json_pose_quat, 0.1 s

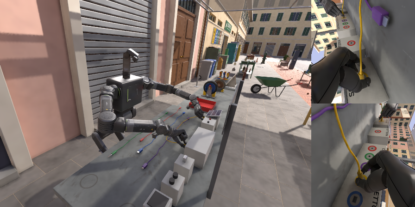R 628 -135 54, 75 3 -66, -4 100 0, 4, tips 18 34 124, 16 60 126, 6 45 63, -10 43 56, -22 42 51. L 620 343 43, 83 -1 -56, 2 100 0, 13, tips 15 -27 124, 15 -68 126, 7 -43 74, -10 -40 66, -21 -39 59. Base. Camera 855 -922 653, -47 80 -38, 85 53 5
{"right": {"position": [0.628, -0.135, 0.054], "rotation": [0.415, -0.016, 0.910, 0.008], "gripper": 0.004, "thumb": [0.018, 0.034, 0.124], "index": [0.016, 0.060, 0.126], "middle": [0.006, 0.045, 0.063], "ring": [-0.010, 0.043, 0.056], "little": [-0.022, 0.042, 0.051]}, "left": {"position": [0.620, 0.343, 0.043], "rotation": [0.471, 0.008, 0.882, -0.003], "gripper": 0.013, "thumb": [0.015, -0.027, 0.124], "index": [0.015, -0.068, 0.126], "middle": [0.007, -0.043, 0.074], "ring": [-0.010, -0.040, 0.066], "little": [-0.021, -0.039, 0.059]}, "base": [0.000, 0.000, 0.000]}

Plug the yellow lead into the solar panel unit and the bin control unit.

{"right": {"position": [0.629, -0.135, 0.054], "gripper": 0.007, "thumb": [0.018, 0.031, 0.124], "index": [0.015, 0.064, 0.126], "little": [-0.022, 0.041, 0.051]}, "left": {"position": [0.621, 0.343, 0.043], "thumb": [0.016, -0.027, 0.124], "ring": [-0.010, -0.041, 0.066], "little": [-0.021, -0.039, 0.060]}}
